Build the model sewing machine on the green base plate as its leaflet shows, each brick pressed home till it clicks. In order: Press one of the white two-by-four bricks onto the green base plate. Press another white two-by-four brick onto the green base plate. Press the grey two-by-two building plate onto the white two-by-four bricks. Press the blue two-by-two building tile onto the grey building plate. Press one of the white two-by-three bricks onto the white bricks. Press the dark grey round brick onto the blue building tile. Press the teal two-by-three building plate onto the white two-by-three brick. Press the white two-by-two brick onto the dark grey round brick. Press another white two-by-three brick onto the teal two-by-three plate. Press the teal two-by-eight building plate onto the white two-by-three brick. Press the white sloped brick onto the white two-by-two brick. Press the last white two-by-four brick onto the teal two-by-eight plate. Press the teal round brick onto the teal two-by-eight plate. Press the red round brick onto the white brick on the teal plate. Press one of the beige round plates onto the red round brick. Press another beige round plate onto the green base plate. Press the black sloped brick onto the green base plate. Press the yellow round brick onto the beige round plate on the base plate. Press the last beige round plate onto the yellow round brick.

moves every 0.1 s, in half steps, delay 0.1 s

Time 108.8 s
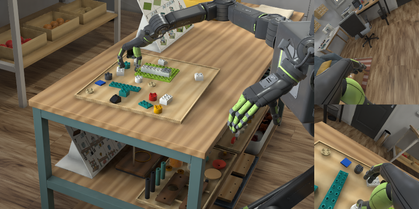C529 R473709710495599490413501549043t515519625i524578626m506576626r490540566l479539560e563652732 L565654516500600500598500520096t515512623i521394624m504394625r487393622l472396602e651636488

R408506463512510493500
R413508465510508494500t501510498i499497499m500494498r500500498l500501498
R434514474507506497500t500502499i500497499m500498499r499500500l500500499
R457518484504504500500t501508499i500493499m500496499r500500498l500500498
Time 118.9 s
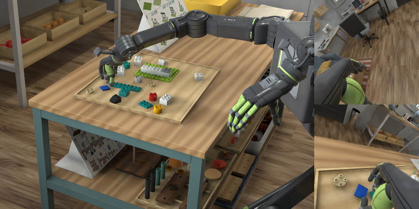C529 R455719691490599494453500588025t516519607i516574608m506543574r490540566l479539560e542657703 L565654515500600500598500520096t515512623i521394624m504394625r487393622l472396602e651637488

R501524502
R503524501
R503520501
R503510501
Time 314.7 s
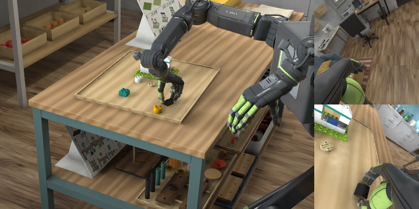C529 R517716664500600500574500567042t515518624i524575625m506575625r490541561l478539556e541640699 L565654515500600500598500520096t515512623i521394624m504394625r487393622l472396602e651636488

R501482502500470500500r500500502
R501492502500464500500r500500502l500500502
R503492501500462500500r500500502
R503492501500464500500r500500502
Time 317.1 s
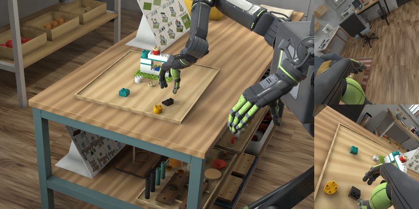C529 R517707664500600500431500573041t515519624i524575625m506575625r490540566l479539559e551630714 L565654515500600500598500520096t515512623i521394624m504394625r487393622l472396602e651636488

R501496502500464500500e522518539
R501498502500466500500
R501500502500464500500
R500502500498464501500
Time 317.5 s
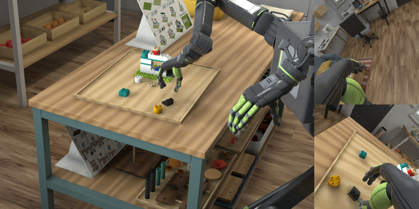C529 R517706664500600501412500548041t515519624i524575625m506575625r490540566l479539559e557633723 L565654515500600500598500520096t515512623i521394624m504394625r487393622l472396602e651636488

R502502499498464501500e526522535
R503502501500464500500
R501504502500464500500e528526534
R501504502500464500500
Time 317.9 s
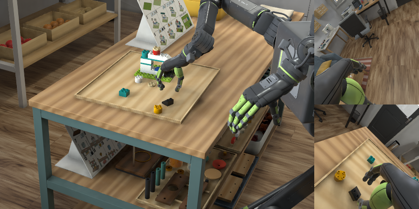C529 R517707664500600501402500522041t515519624i524575625m506575625r490540566l479539559e563638730 L565654515500600500598500520096t515512623i521394624m504394625r487393622l472396602e651636488

R501504502498464501500
R500502500498466501500
R500502500500466500500
R501504502500464500500e528522521
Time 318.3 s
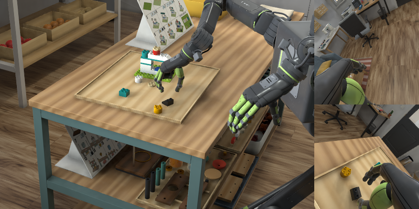C529 R517708664500600500400500494041t515519624i524575625m506575625r490540566l479539559e569641736 L565654515500600500598500520096t515512623i521394624m504394625r487393622l472396602e651637488

R501504502500464500500
R501504502500464500500
R500504500500464500500
R501506502500464500500
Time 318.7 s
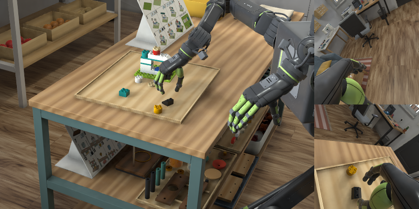C529 R517709664500600501406500467041t515519624i524575625m506575625r490540566l479539559e574644740 L565654515500600500598500520096t515512623i521394624m504394625r487393622l472396602e651636488

R501506502499464498500
R501506502499466498500
R500506500498468501500
R500508500498474501500
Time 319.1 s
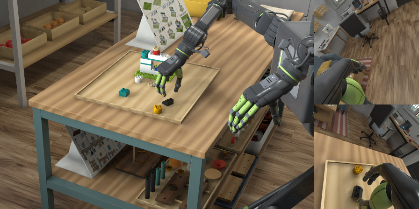C529 R517711664500600500418501443041t515519624i524575625m506575625r490540566l479539559e576645741 L565654515500600500598500520096t515512623i521394624m504394625r487393622l472396602e651636488

R498512501500482500500
hold
hold
hold
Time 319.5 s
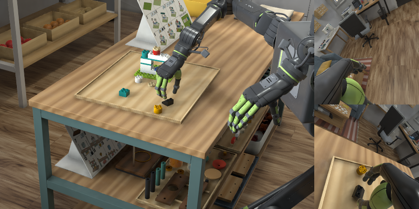C529 R517713664500600500425500434041t515519624i524575625m506575625r490540566l479539559e576646741 L565654515500600500598500520096t515512623i521394624m504394625r487393622l472396602e651636488

hold
hold
R502500499
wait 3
R498506501500494500500
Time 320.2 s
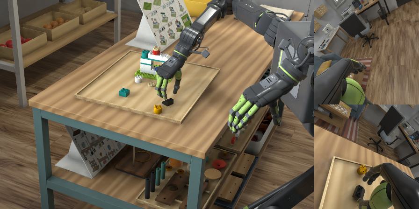C529 R517713664500600500424500434041t515519624i524575625m506575625r490540566l479539559e576646741 L565654515500600500598500520096t515512623i521394624m504394625r487393622l472396602e651636488

R498514501500492500500
R498520501
R501524502500498500500
R501522502
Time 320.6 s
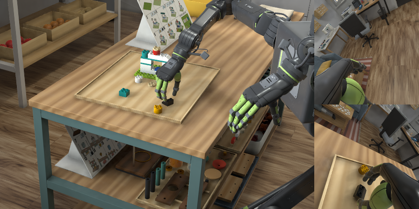C529 R517716664500600500427500432041t515519624i524575625m506575625r490540566l479539559e575646741 L565654515500600500598500520096t515512623i521394624m504394625r487393622l472396602e651636488

R500518500
hold
hold
hold
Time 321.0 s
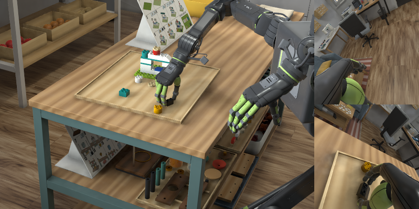C529 R517720664500600500427500431041t515519624i524575625m506575625r490540566l479539559e574647740 L565654515500600500598500520096t515512623i521394624m504394625r487393622l472396602e651636488

hold
Rt500505500i499495500m500495500
hold
Ri500495500m500495500
Rt500504500i500496500m500495500
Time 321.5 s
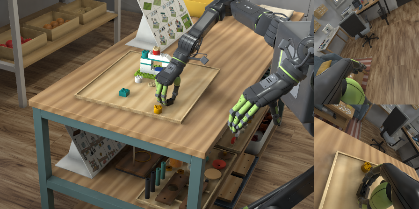C529 R517720664500600500427500431032t515523624i524570625m506570625r490540566l479539559e574647740 L565654515500600500598500520096t515512623i521394624m504394625r487393622l472396602e651636488

Rt500504500i500496500m500495500
Rt500501500i500496500m500495500
Rt500505499i500498500m500497499
Rt501517496i499493498m500493497r500500498l500500498
Rt503529490i498489496m500488494r500500497
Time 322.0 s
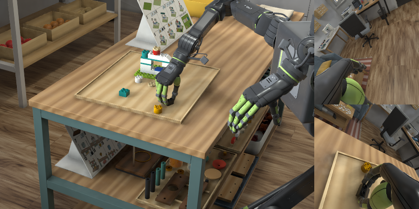C529 R517720664500600500427500431029t515523625i524567625m506567626r490540566l479539559e575647740 L565654515500600500598500520096t515512623i521394624m504394625r487393622l472396602e651636488

Rt503531489i498486496m500486494l501500497
Rt503531489i498485496m499485494r500500497
Rr500500497l501501497
R500494500
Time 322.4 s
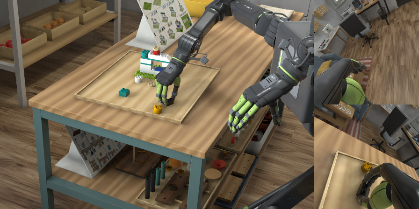C529 R517720664500600500427500431026t515526624i523567625m506567625r490540562l479539556e575647740 L565654515500600500598500520096t515512623i521394624m504394625r487393622l472396602e651636488

R500470500r500500497l500500498
R501444502500502500500i499485495l500500498
R500424511500508500500r500501497l500500498
R495410521500516500500e529484514
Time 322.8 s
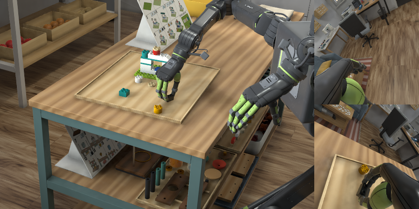C529 R517713664500600500427500432026t515526624i523567625m505567625r490540559l479540554e576646741 L565654515500600500598500520096t515512623i521394624m504394625r487393622l472396602e651636488

R489418543500520500500
R483436567502522499500r499501499l500501499
R480456585502524499500
R479470594500526500500
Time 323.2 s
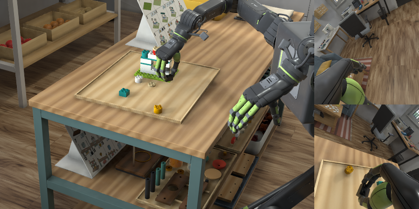C529 R515696673500600500418500443026t515526624i524567625m506566625r490541557l479540552e584646745 L565654515500600500598500520096t515512623i521394624m504394625r487393622l472396602e651636488

R479476594500528500500r500501499l500501499
R477478595502528499500
R477478595502528499500
R477478595502530499500
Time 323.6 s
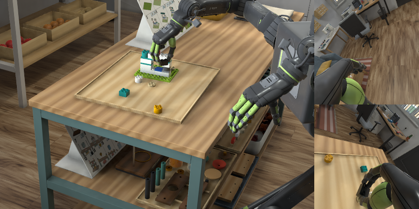C529 R510691694500600499408500461026t515526624i524567625m506566625r490542556l478542551e593651748 L565654516500600500598500520096t515512623i521394624m504394625r487393622l472396602e651636488

R477478595502530499500
R479478594502530499500
R479478594500530500500
R478478592500530500500
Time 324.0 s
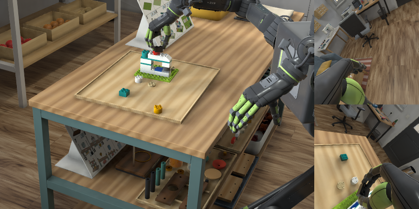C529 R506686716501600500401501483026t515526624i524567625m506566625r490542556l478542551e597653749 L565654516500600500598500520096t515512623i521394624m504394625r487393622l472396602e651636488

R477480595502530499500
R478488592503528501500
R480518581503528501500
R484548564502526499500
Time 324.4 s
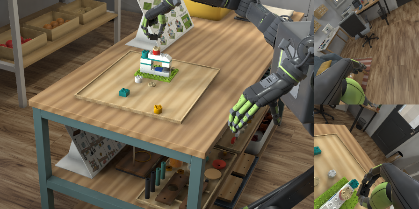C529 R500683739501600499400501508026t515526624i524567625m506566625r490542556l478542551e597652749 L565654516500600500598500520096t515512623i521394624m504394625r487393622l472396602e651636488

R489576539500524500500
R495590515501522502500
R500594500501520502500
R501590497500518500500
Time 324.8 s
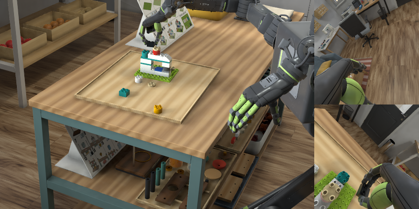C529 R499700747501600499404501526026t515526624i524567625m506566625r490542556l478542551e597654749 L565654516500600500598500520096t515512623i521394624m504394625r487393622l472396602e651636488

R500574496500512500500
R501552497
R501526497500502500500
R502508499
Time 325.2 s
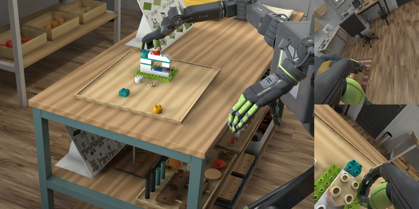C529 R499714746501600499406501533026t515526624i524567625m506566625r490542556l478542551e596654749 L565654516500600500598500520096t515512623i521394624m504394625r487393622l472396602e651636488

hold
hold
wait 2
R497496499
R497496497
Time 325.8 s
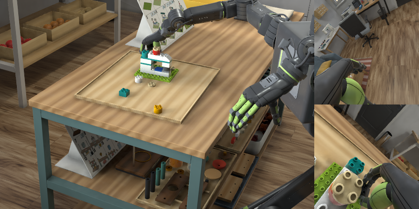C529 R499716746501600499406501534026t515526624i524567625m506566625r490542556l478542551e596654749 L565654516500600500598500520096t515512623i521394624m504394625r487393622l472396602e651636488

hold
hold
hold
R499500498497498503500
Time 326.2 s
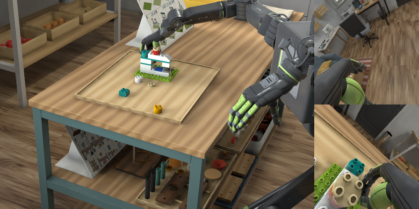C529 R498715746501600499406501534026t515526624i524567625m506566625r490542556l478542551e595653749 L565654516500600500598500520096t515512623i521394624m504394625r487393622l472396602e651636488

R499500498495498504500
R502504499
R502506499498500501500
hold
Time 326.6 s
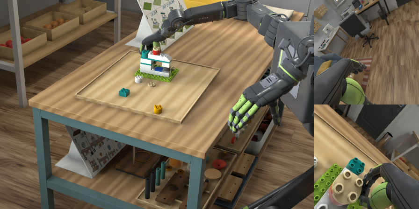C529 R499716746499600497406501533026t515526624i524567625m506566625r490542556l478542551e596654749 L565654516500600500598500520096t515512623i521394624m504394625r487393622l472396602e651636488

hold
R499498498
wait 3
R499500498
R499502498
R499506498
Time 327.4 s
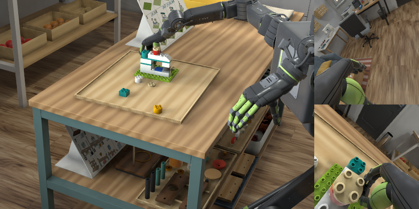C529 R498717746499600496406500533026t515526624i524567625m506566625r490542556l478542551e596654749 L565654516500600500598500520096t515512623i521394624m504394625r487393622l472396602e651636488

R500510500
R500516500
R500522500
R503528501
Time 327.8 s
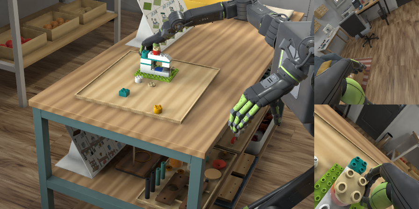C529 R498717745498600497406499533025t514526624i524566625m506566625r490542556l478542551e596654749 L565654515500600500598500520096t515512623i521394624m504394625r487393622l472396602e651636488

R503528501
hold
R503518503
R503508503
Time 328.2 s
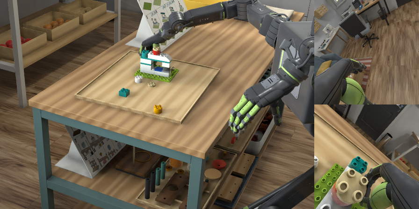C529 R498718745498600497406499533025t514526624i524566625m506566624r490542556l478542551e595654749 L565654515500600500598500520096t515512623i521394624m504394625r487393622l472396602e651636488

R503508501
R503508501
hold
hold
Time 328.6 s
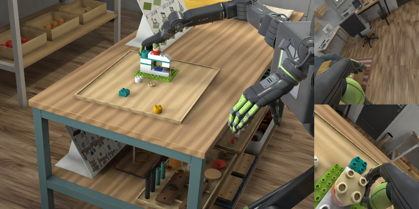C529 R498717745499600497406500533026t514526624i524566625m506566625r490542556l478542551e596654749 L565654515500600500598500520096t515512623i521394624m504394625r487393622l472396602e651636488

Rt502516496i499493499m500492498
Rt499500500i500499500m500499500
Rt500498500i500502500m500502500
Rt500496500i500504500m500504500
Rt500493500i500508500m500508500r500499502l500499501
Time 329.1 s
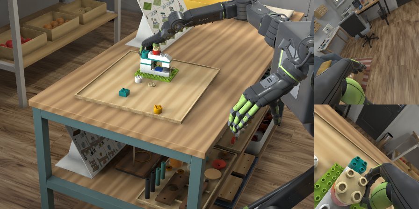C529 R498718746499600496406500533029t514523624i524567625m506567625r490542556l478542551e596654749 L565654515500600500598500520096t515512623i521394624m504394625r487393622l472396602e651636488

Rt501493500i500508500m500509500r500497503l501497503
Rt501495500i500504500m501508500r500499506l501498505
Rt501500500m501506501r500499504
R498484501r500500503l500500502
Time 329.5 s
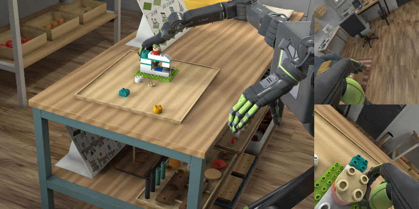C529 R498719746499600497406500533044t515517624i524575625m506576624r490540561l479539555e596654749 L565654516500600500598500520096t515512623i521394624m504394625r487393622l472396602e651636488

R498456501t500502500r500500502l500500502
R487454505m500498500r500500502
R466478518m500497500r500500502
R463500521m500497500r500500502l500500502
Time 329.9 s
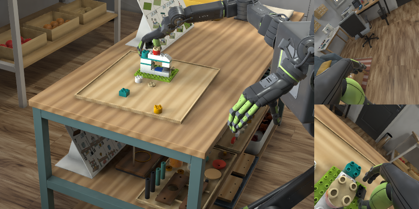C529 R496712747499600496406500533043t515519624i524575625m507578625r490540563l478539557e593653748 L565654516500600500598500520096t515512623i521394624m504394625r487393622l472396602e651636488

R480514508m500498500r500500502
R496520500
R501524497l501500501
R504528500
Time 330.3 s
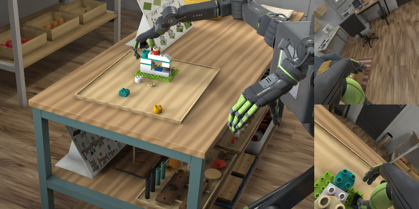C529 R492714749499600496406500533042t515518624i524575625m507575625r490540565l478539559e590652748 L565654516500600500598500520096t515512623i521394624m504394625r487393622l472396602e651636488

R503530503
R501532504
Rt502499501
R502520506
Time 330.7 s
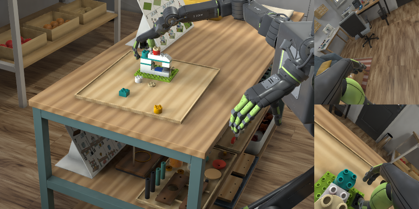C529 R492714748499600496406500533040t514520623i524575625m507575625r490540566l479539559e590652747 L566654515500600500598500520096t515512623i521394624m504394625r487393622l472396602e651636488

R502496506
R507474502503500501500
R517454493t501499501
R522458491t499500500
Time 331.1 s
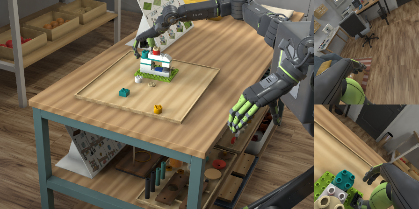C529 R493712749500600496406501533041t515519624i524575625m507575625r490540566l479539559e591652748 L565654516501600500598500520096t515512623i521394624m504394625r487393622l472396602e651636488

R512476493
hold
R497498499
hold
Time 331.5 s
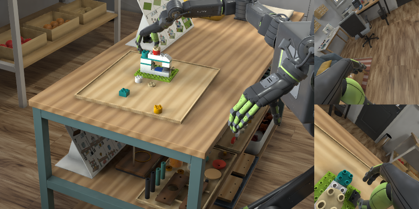C529 R496707748499600497406500533041t515519625i524575625m507575625r490540566l479539559e594653749 L565654516500600500598500520096t515512623i521394624m504394625r487393622l472396602e651636488

hold
hold
Rt500497500i499504501m499496498
Rt500487501i497515502m499483487
Rt500477501i495521501m499470468
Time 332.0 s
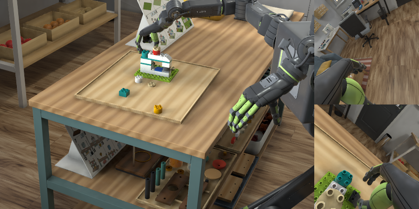C529 R495707748499600497406500533043t515517625i523577626m506572624r490540566l479539559e594653749 L565654516500600500598500520096t515512623i521394624m504394625r487393622l472396602e651636488

Rt501477499i493524497m500475458
Rt501481497i494516496m501487465
Rm501498485
Rm501499494
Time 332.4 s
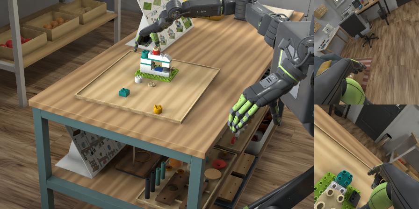C529 R495707748499600497406500533068t515491624i516604624m506544579r490540566l479539559e594653749 L565654516500600500598500520096t515512623i521394624m504394625r487393622l472396602e651636488

Rm500500496
hold
hold
hold
hold
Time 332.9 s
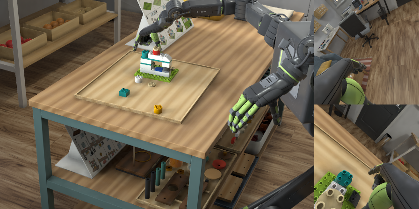C529 R495707748499600497406501533072t516488623i515605623m506544574r490540566l479539559e594653749 L565654516500600500598500520096t515512623i521394624m504394625r487393622l472396602e651636488

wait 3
R507500497496504501500t500511502i500490502
R513502495493508503500t500517502i500481502
R516504496490512506500t500516501
R516506498490512506500t500511500i500487500
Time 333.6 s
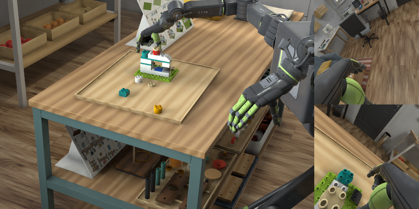C529 R497707747496600492407500538048t516503625i515589625m506544574r490540566l479539559e597654750 L565654516500600500598500520096t515512623i521394624m504394625r487393622l472396602e651636488

R512512497491510504500t499511500i499488500
R506516498494506502500i499493500
R502510499t500510500i501493500m500500499l500500499
Rt500502500i500496500m500500501l500500501
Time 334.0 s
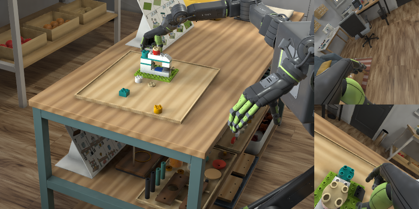C529 R499710747494599488410500543034t515513625i514579625m506544574r490540566l479539559e600654750 L565654516500600500598500520096t515512623i521394624m504394625r487393622l472396602e651636488

Rt500502500m500500501l500500501
Rt500503500
R499500498t501507499i501492499m500500499l500500499
R499506496t500503500i500499500m500500499
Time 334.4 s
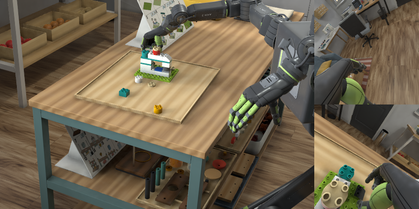C529 R499710747494599488409500543028t515517625i515575625m506543575r490540566l479539560e600654750 L565654516500600500598500520096t515512623i521394624m504394625r487393622l472396602e651636488

R499514496
R500520496m500500501
R501524497l500500501
R499522498
